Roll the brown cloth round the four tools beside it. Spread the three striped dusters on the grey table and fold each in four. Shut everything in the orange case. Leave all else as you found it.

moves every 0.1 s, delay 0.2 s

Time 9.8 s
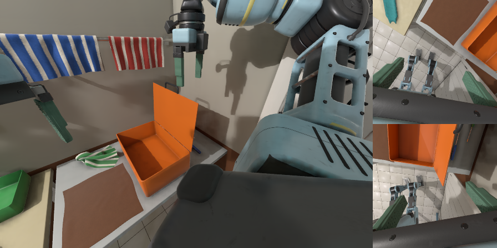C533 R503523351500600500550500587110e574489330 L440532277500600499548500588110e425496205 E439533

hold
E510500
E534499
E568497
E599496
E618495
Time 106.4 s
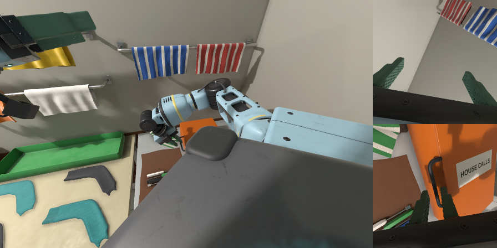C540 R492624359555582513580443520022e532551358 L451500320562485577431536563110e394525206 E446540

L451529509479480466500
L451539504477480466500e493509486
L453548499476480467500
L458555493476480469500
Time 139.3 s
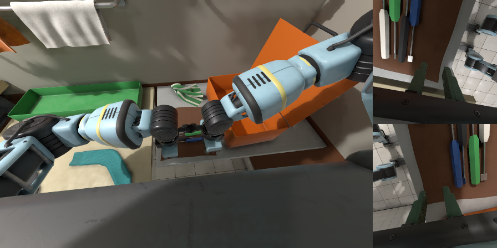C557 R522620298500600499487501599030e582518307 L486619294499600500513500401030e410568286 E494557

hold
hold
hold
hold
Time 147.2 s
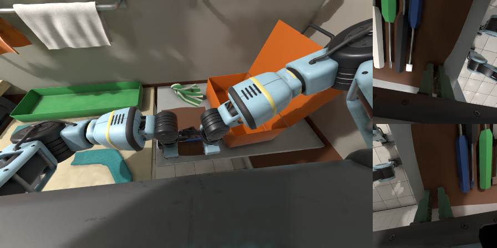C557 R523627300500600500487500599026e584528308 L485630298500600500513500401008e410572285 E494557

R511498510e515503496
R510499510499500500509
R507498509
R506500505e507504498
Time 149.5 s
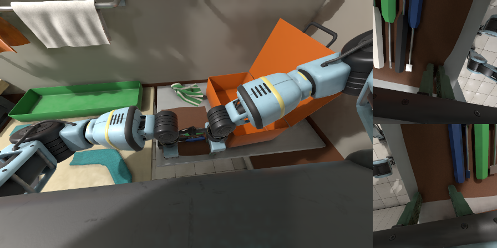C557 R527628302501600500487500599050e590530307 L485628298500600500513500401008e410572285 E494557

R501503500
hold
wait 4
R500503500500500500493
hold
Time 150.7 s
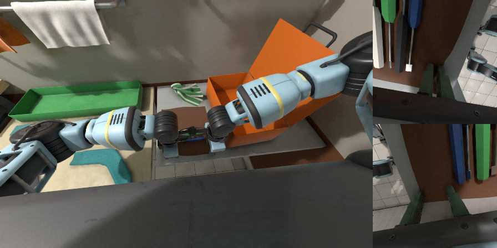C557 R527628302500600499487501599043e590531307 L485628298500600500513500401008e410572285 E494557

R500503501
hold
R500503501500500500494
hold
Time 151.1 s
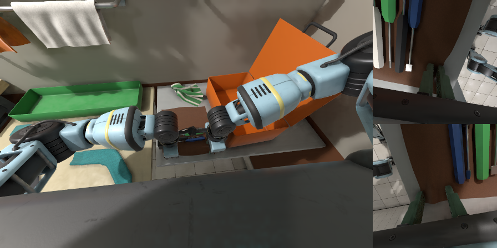C557 R527628302500600500487500599040e590531307 L485628298500600500513500401008e410572285 E494557

R501502500
hold
R501503501501500500495
hold
hold
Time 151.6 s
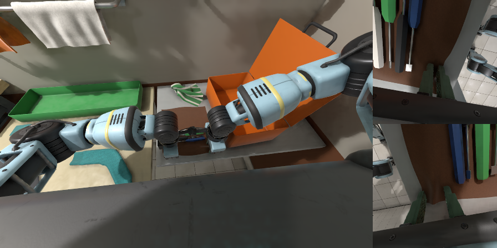C557 R527628302500600500487500599029e591531307 L486628298500600500513500401008e410572285 E494557

hold
R500503500500500499495
hold
hold
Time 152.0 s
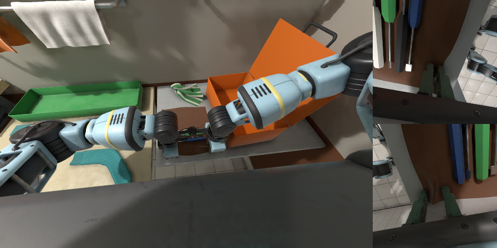C557 R527628302500600500487500599024e590531307 L485628298500600500513500401008e410572285 E494557

hold
R501502501501500500495
hold
hold
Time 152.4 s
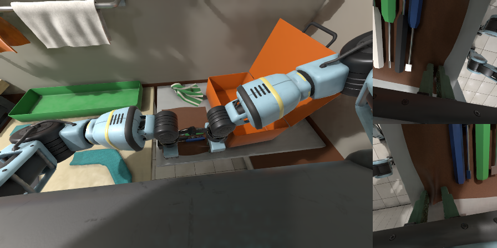C557 R527628302501600500487500599019e590531307 L485628298500600500513500401008e410572285 E494557

R500503500
R500503500500500500494
hold
R501503501
hold
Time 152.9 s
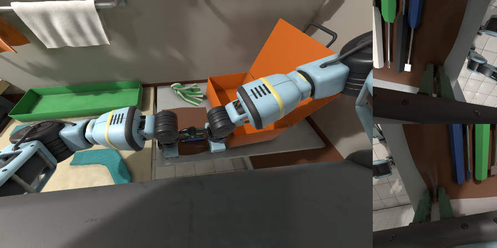C557 R527628302500600500487500599014e590531307 L485628298500600500513500401008e410572285 E494557

R501503501500501500496
hold
hold
hold
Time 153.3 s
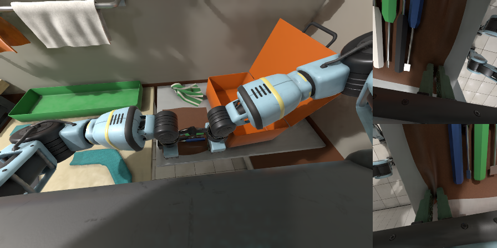C557 R527628302500600500487500599010e591531307 L486628298500600500513500401008e410572285 E494557

R501502501500500499497
hold
R500503500500500500503
hold
R500503500500500500495
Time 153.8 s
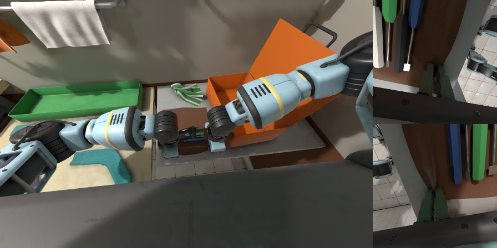C557 R527628302501600500487500599005e590531307 L486628298500600500513500401008e410572285 E494557

hold
hold
hold
R501502500
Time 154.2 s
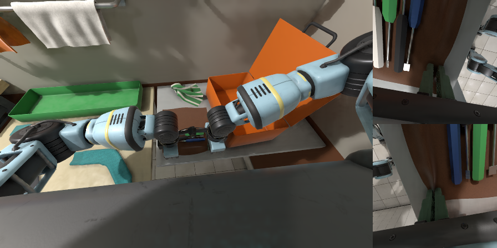C557 R527628302500600500487500599003e590531307 L485628298500600500513500401008e410572285 E494557

hold
R501503500
hold
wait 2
R500501501 L499501501
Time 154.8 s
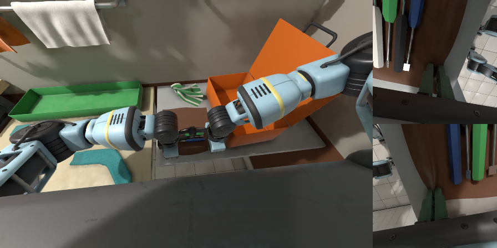C557 R527628302500600500487500599003e591531307 L486628298500600500513500401008e410572285 E494557

R500499502 L499498502
R500495503500499500500 L499494504
R499491504 L499490505
R499491504 L499490505500500501500
R499492505 L499490507500500501495
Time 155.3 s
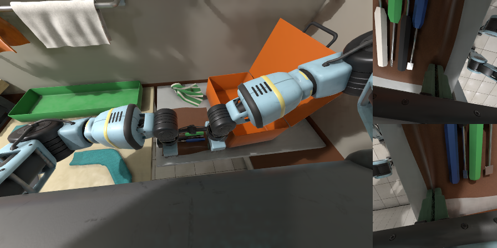C557 R527626303500600500487500599003e591529306 L485626299500600500513500401002e410570285 E494557

R499495505 L500493507
hold
hold
R500500500 L498500499500500500509
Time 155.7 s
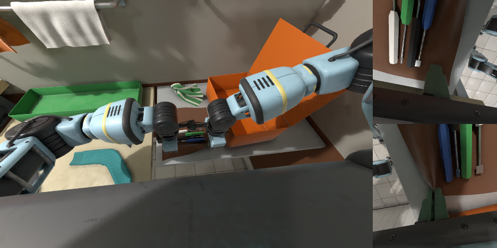C557 R527624305500600500487500599003e591528306 L485623301499600500513500401000e410568286 E494557

L496501498500500500525
L493502497
L491502496500500500523
L489502496
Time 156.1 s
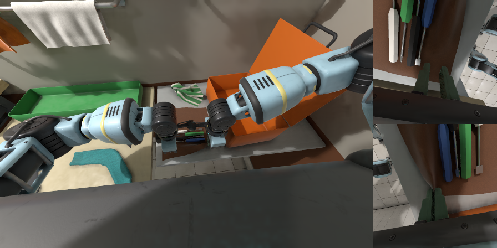C557 R527624305500600500487500599003e591528306 L483623300499600500513500401025e409569286 E494557

L490502496500500499511
L492502497
L495501498
hold
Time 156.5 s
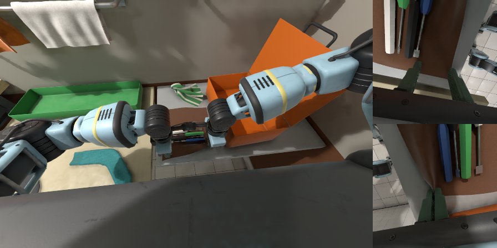C557 R527624305500600500487500599003e591528306 L479624299500600500513500401050e404569284 E494557

hold
hold
L500502500
L499504500
L499506500
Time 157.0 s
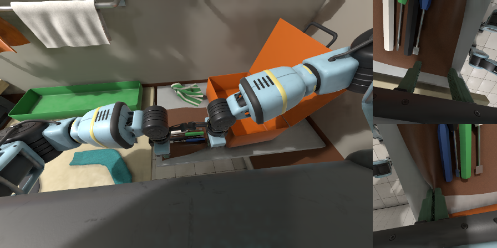C557 R527624305500600500487500599003e591528306 L479624299500600500513500401050e404569283 E494557

L500507500
L500506500
L500504500
hold
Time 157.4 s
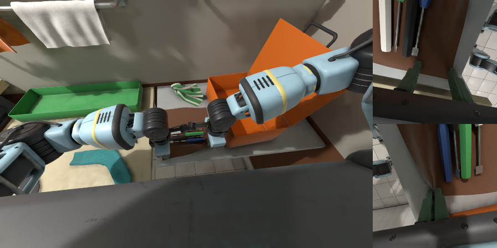C557 R527624305500600500487500599003e591528306 L478627299500600500513500401050e403570283 E494557

L500501500
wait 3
L500501500
L500503500
L500504500
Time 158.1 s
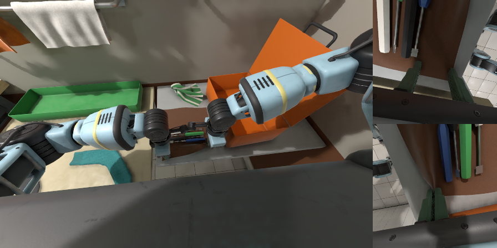C557 R527624305500600500487500599003e591528306 L478628299500600500513500401050e404570282 E494557

L500503500
L500504500
hold
L500503500
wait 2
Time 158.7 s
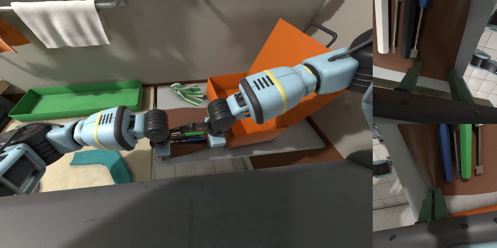C557 R527624305500600500487500599003e591528306 L478628299500600500513500401050e404571282 E494557

L500503500500500500493
hold
L499503501500500500490
L499503502
L499503503500500500492
L499503503
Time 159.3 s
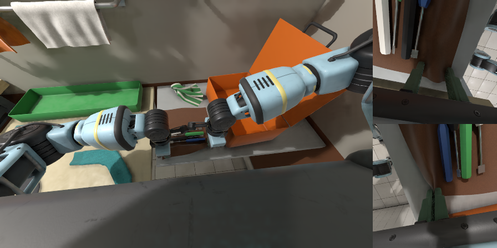C557 R527624305500600500487500599003e591528306 L478628299500600500513500401039e404571282 E494557

L499503502500500500495
L499502503
L499503503500500501494
hold
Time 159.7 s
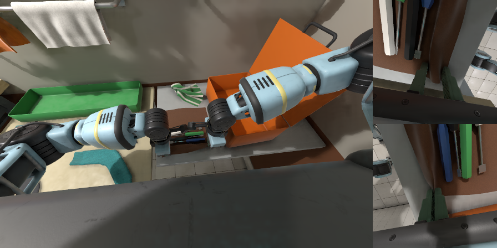C557 R527624305500600500487500599003e591528306 L478628300500600500513500401027e404571283 E494557

L499503502500500500494
hold
L499503502500499500495
L499503503
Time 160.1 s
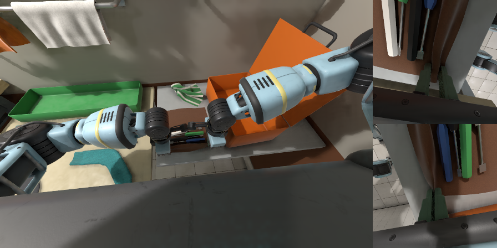C557 R527624305500600500487500599003e591528306 L478628301500600500512500401015e404570283 E494557

L499503503500500500494
L499503503500500500494
L499503502500500500495
L499503502500500500495
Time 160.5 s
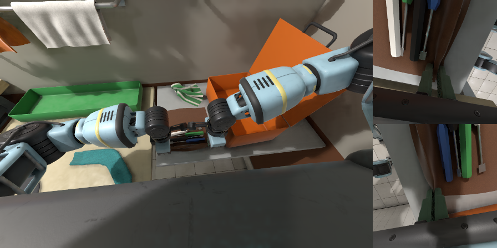C557 R527624305500600500487500599003e591528306 L478628302500600500513500401010e404570283 E494557

L499502503501500500495
hold
L499503501
hold
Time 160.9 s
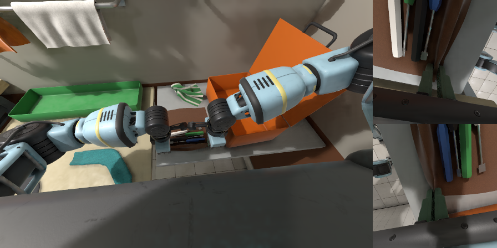C557 R527624305500600500487500599003e591528306 L478628302500600500513500401010e404570283 E494557

hold
R500499501 L499501501
R500499503 L499498502
R499497505 L499494503
R499496506 L499491504499499500500
R499496507 L499490505
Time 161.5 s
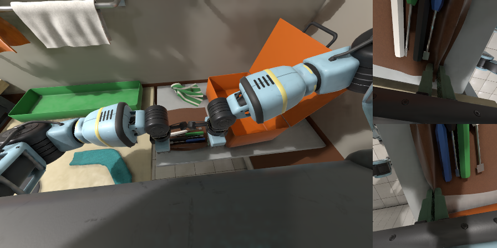C557 R527623306500600500487500599003e591528306 L478627303500600501513501401010e404570283 E494557

R499497508 L499491506
R499497508 L499492507
R499497508 L499492509
R499498509 L499494510
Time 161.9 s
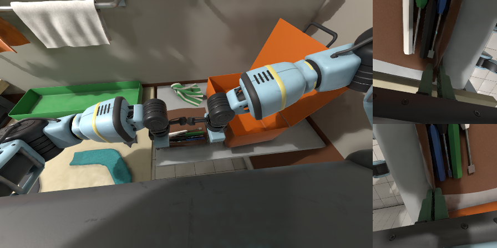C557 R526621309500600500487500599003e591527306 L477623305500600500514500401010e404568284 E494557

R498499510 L499496510
R498500511 L499498511
R498500511 L499499511
R498500511 L498500511
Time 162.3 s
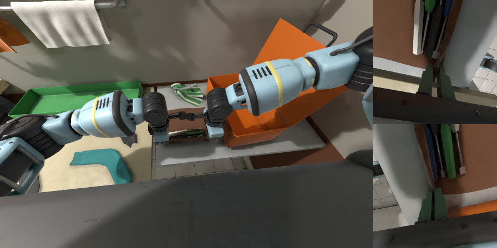C557 R525621313500600500487500599003e591527306 L477621310500600500514500401010e405566285 E494557

R498500510 L499500511
R499500508 L499499510
R500500506 L500499507
R500500503 L500500503
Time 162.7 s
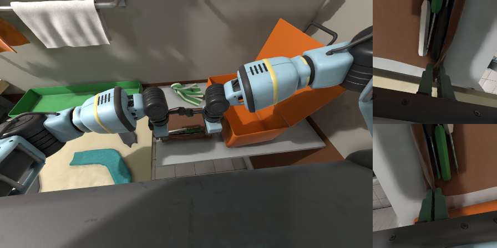C557 R525621318500600500486500599003e590528307 L476621315500600500514500401010e406565286 E494557

hold
hold
hold
R500500502499500500500 L500501501
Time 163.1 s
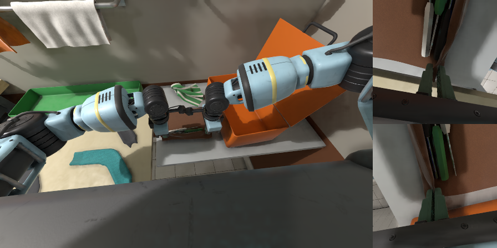C557 R525621319500600500487500599003e590528307 L476621315500600500514500401010e406565286 E494557

R500501503 L500502502
R500502504 L500502503500501500500
R500503505500501500510e497499501 L500502504500501500507
R499502504500501500505 L499502504
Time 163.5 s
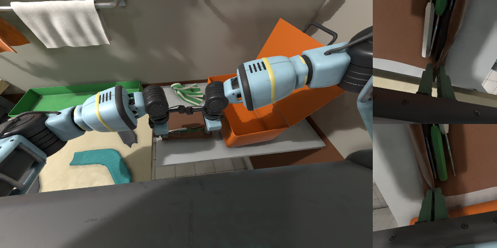C557 R525621320500600500487500599003e589528307 L476622316500600500513500401010e406565286 E494557

R499501503 L499501503500500500510
R500500502 L500500502501500500504
R500501502500500500510 L500501502
R500501502 L500501502500500500504
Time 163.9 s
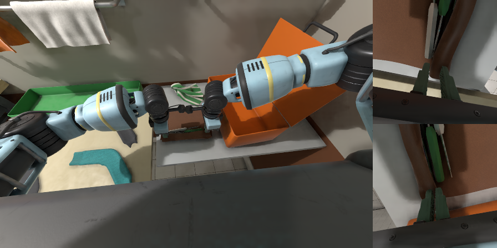C557 R524622321500600500487500599005e589528307 L476622317500600500513500401017e406565286 E494557

R500501502500500500509 L499501502500500500508
R500501503 L499501503500500500500
R499500505 L499501505
R499500507 L500500506
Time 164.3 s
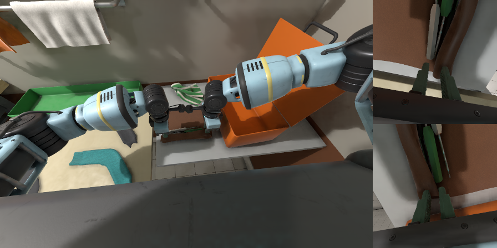C557 R524622322500600500487500599016e588528307 L476622318500600500513500401022e407565286 E494557

R499501507 L500500507
R499501507 L499500507
R499500507500500500503 L499500507
R499500507 L499500507
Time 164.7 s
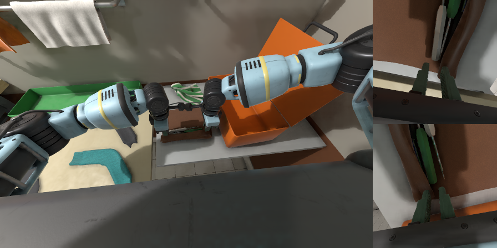C557 R524622325500600500487500599016e587529307 L476623321500600500513500401022e407565287 E494557

R499500507 L500500507
R499500508 L500500507
R499500507 L499500507
R499500506 L499500505
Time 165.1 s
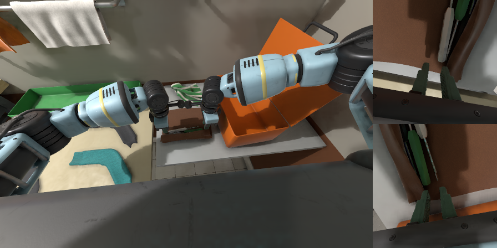C557 R524622328500600500487500599019e587530308 L475623324500600500513500401022e409565287 E494557

R499500504 L499500503
L500500502
L500500501
hold
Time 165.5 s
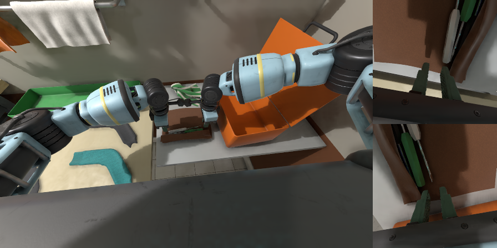C557 R523622330500600500487500599019e586530308 L475623326500600500513500401022e409565288 E494557

hold
R500498505500500501507 L499498506500500500506
R499496512500500501518 L499496512500500500516e504493504
R498495519 L499494519
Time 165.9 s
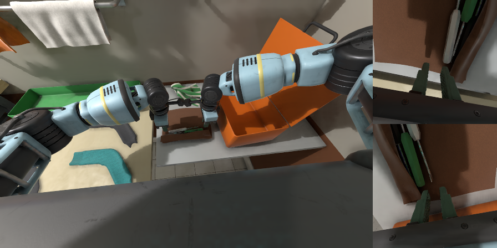C557 R523622331500600500487500599022e586530308 L475622327500600500513500401026e409564288 E494557

R498494523499499500508 L498493524500500500506
R498495525e488500503 L498495527
R498498526500500500505e487502503 L498497528500499500505
R498500526 L498500528
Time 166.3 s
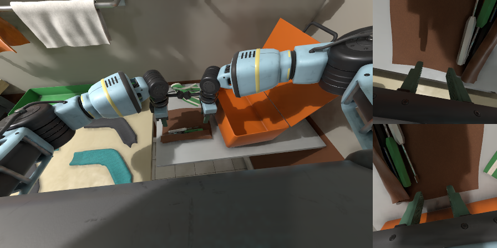C557 R522620341500600499487501599044e583531309 L474620337500600500513500401044e413561290 E494557

R499502525500500500503 L498501527500500500503
R498501521 L499501523
R499501515 L500500516
L500500508
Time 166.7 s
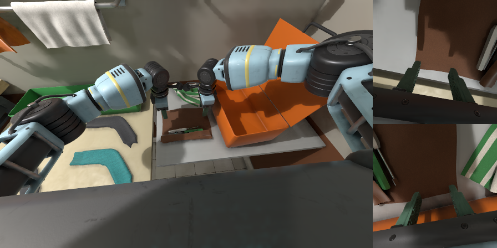C557 R522620351500600499487501599052e578534310 L473620348500600499513499401052e421560293 E494557

R500500502 L499500503
hold
L500500500
hold
hold
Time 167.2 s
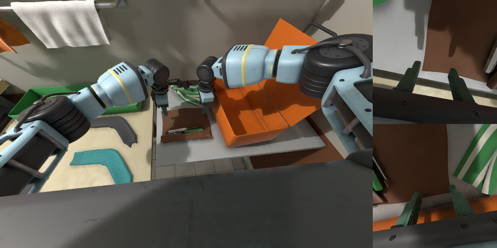C557 R521620354500600500486500599052e577535310 L473620351500600500513500401052e423559294 E494557

R499499494500500500507 L502499494500500500507
R498497487500500500522 L505497486500500500522
R497494478e509489498 L508495478
R497493472500500500518e508484498 L509493473500500500519
R497493469e510486497 L510493470
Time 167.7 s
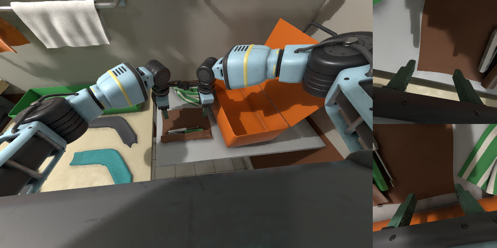C557 R521619348500600500486500599074e579533310 L475619345500600500513500401074e420560293 E494557

R496493469500501500512 L510493469500500500511
R496495470 L511495469
R496497471 L510497471e493501498
R496501472500500500500 L509501472
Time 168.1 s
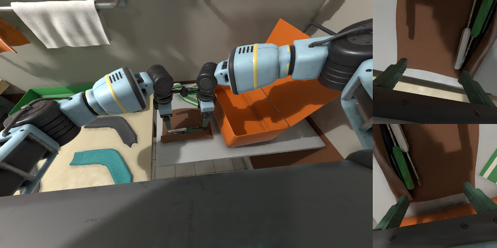C557 R519616335499600500487500599100e583528309 L480616332500600501513501401099e415561291 E494557

R497504474 L508505474
R497507477e498498500 L506508477
R497509480500500500500 L505509481
R498511489 L503511488
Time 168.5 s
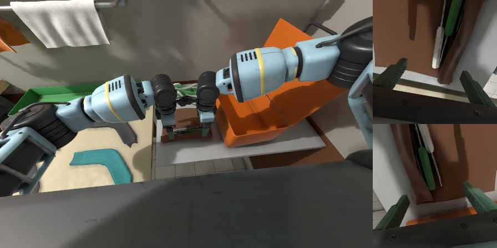C557 R518618323499600500488500599100e584527308 L483618321500600500513500401099e413563290 E494557

R499515494 L502515494
R500515499 L501515499
R500515500 L500515500
R500511501 L500512500
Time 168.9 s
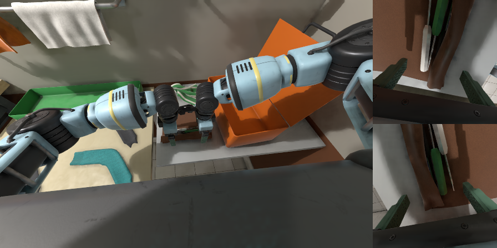C557 R517624320500600500488500599100e582530309 L484624317500600500513500401099e413566289 E494557

R500508500 L500508501
R500505500 L500505500
L500502500
hold
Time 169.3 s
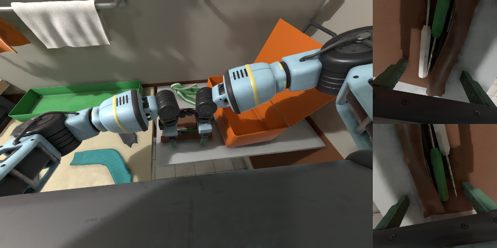C557 R517627320500600500488500599100e582532309 L484628317500600500513500401099e414568288 E494557

hold
R500499501500499499495 L500499500500500500495
hold
R500500501500500500495 L499500501500501500495
R500500501500500500495 L499500501
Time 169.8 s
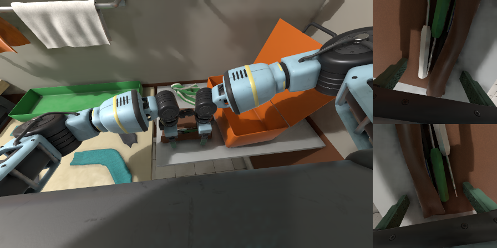C557 R517627320500600500487500599095e581532309 L484628317500600500513500401094e414568288 E494557

R500500501500500500495 L500500500500500500495
R500500500500500500495 L500500500
R500500500500500500495 L500500500500500500495
R500500500500500500495
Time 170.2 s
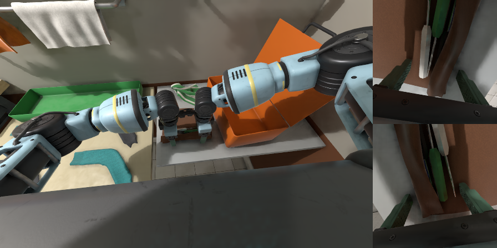C557 R517627320500600500487500599085e581532309 L484628318500600500513500401084e414568288 E494557

R500500500500500500495 L500500500500500500495
R500500500500500500495
R500500500500500500495 L500500500500500500495
R500500500500500500495
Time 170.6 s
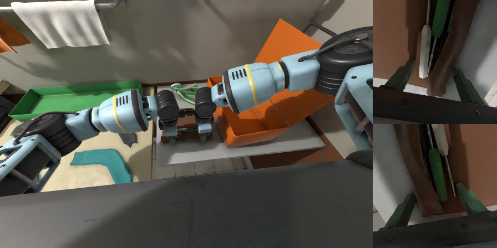C557 R517627320500600500487500599075e581532309 L484628318500600500513500401074e414568288 E494557

R500500500500500500495 L500500500500500500495
R500500500500500500495
R500500500500500500495 L500500500500500500497
R500500500500500500496
